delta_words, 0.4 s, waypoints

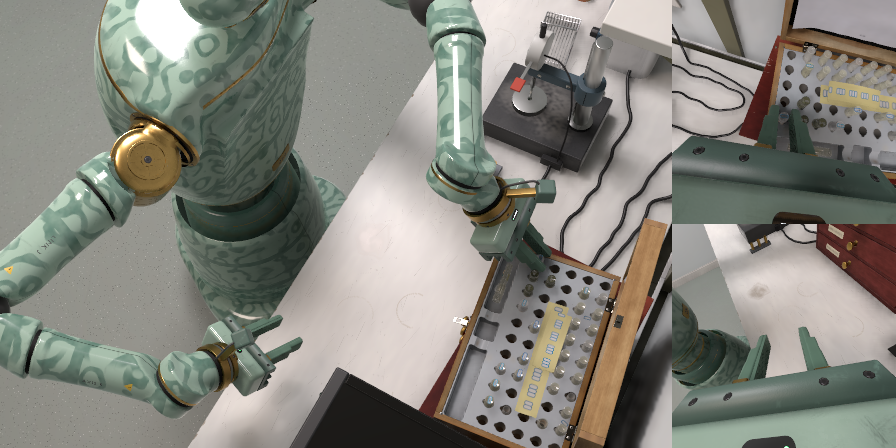R -200 1180 409, 62 58 53, 65 0 -76, 40. L 190 1082 480, 56 79 -27, -44 0 -90, 15. Camera 1301, -9 89 45, 100 10 0

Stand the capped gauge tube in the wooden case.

R down 1 tipaway 0 L left 9 up 32 away 3 tipaway 0
